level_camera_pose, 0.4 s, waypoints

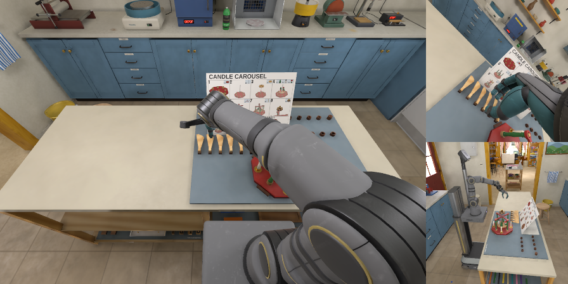R -5 455 409, -1 100 -2, 5 2 100, 24, tips 13 21 104, 20 58 105, 5 58 105. Base. Head 0 52. Camera 721, 0 78 62, 100 0 0
R499614352499600498505502600024t500500500i500500500m500500500 B500500500 E500500

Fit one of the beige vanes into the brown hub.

R517630362499600495555504584024i501500500m500499500
